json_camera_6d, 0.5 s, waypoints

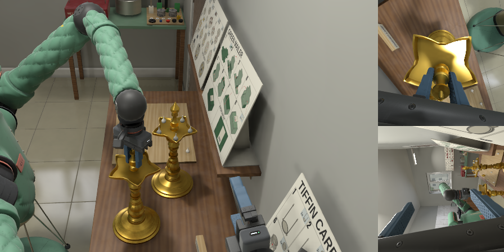R 94 152 734, -19 -64 74, 9 74 67, 110. L -171 109 1152, -5 80 60, -84 -35 40, 28. Camera 1087, 5 -80 -59
{"right": {"position": [0.094, 0.152, 0.734], "rotation": [0.977, -0.196, 0.086, 0.090, 0.740, 0.667], "gripper": 0.110}, "left": {"position": [-0.171, 0.109, 1.152], "rotation": [-0.535, 0.485, -0.692, -0.843, -0.355, 0.403], "gripper": 0.028}}

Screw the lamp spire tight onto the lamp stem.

{"right": {"position": [0.094, 0.151, 0.734], "rotation": [0.977, -0.197, 0.086, 0.091, 0.740, 0.667], "gripper": 0.110}, "left": {"position": [-0.171, 0.109, 1.152], "rotation": [-0.997, -0.079, 0.016, 0.060, -0.590, 0.805], "gripper": 0.000}}
